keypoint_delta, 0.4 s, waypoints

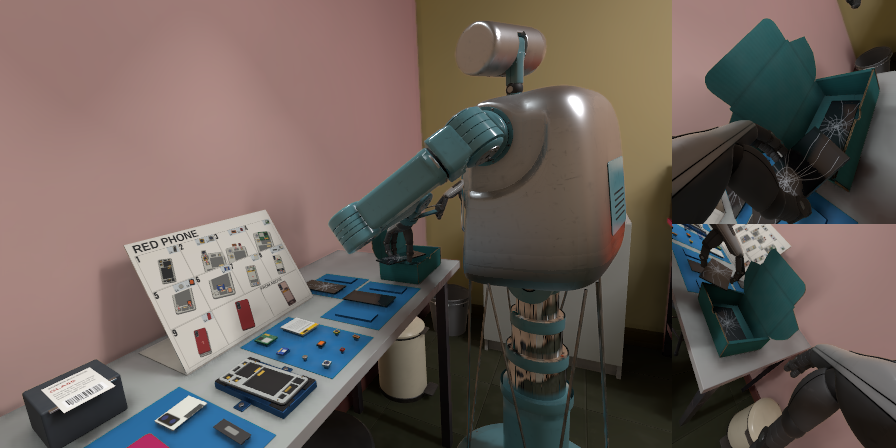R 439 280 1371, 0 100 0, -99 0 15, 96, tips 15 -12 123, 21 106 124, 4 106 125. L 175 335 1085, 0 100 0, 48 0 -88, 63, tips 15 -7 124, 21 -85 125, 4 -85 125. Base. Camera 433, -2 19 98, 100 9 0

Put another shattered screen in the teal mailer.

R500500500 L563511617512501535481498468t501481498i500513499m500507499 B500500500
